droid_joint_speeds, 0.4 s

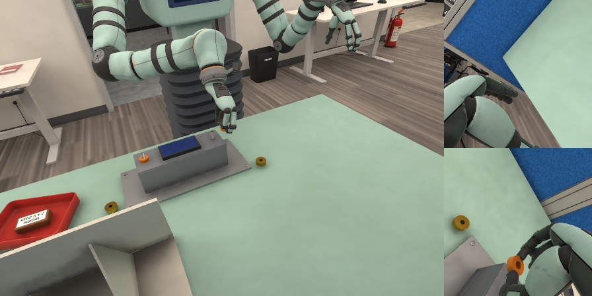R joints 44 26 -46 95 47 -107 84, 521 -115 955, 0 -19 -98, 100 1 0, 8, tips 15 25 90, 15 54 91, 5 37 54. L joints 17 17 18 128 75 -140 54, 413 330 1054, 0 0 -100, -100 0 0, 81, tips 13 10 103, 18 -89 104, 3 -90 105. Torso joints 358. Base. Camera 1010 -301 1293, -75 27 -60, 40 91 -9

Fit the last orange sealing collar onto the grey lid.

[-0.15, 0.18, 0.04, 0.25, 0.02, -0.01, 0.00, 1.00, -0.002, 0.005, -0.003, -0.002, -0.002, 0.000, 0.000, 0.000, 0.000, 0.00, 0.00, 0.00, -0.01, 0.00, 0.00, 0.00, 0.00, 0.000, 0.000, 0.000, 0.000, 0.000, 0.000, 0.000, 0.000, 0.000, -0.001, 0.000, 0.000, 0.000]
